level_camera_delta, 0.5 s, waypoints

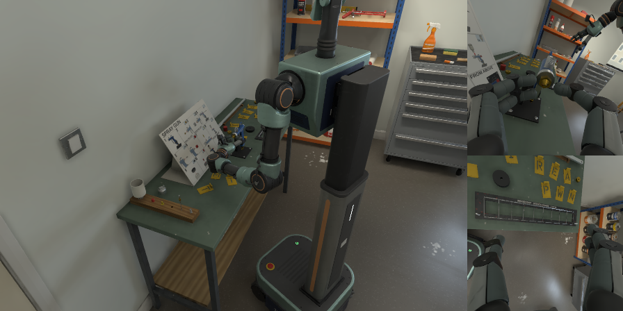R 290 715 1691, -20 86 46, 28 -40 87, 126, tips 0 -75 146, 12 74 147, -12 74 147. L -22 821 1354, 37 -1 93, 88 -31 -36, 24, tips 0 21 129, 12 -20 131, -12 -19 131. Base. Camera 979, -2 57 82, 100 3 0

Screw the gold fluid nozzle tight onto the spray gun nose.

R500500500i500500500m500500500 L503496498453501393490t500496500i500505500m500505500 B500500500
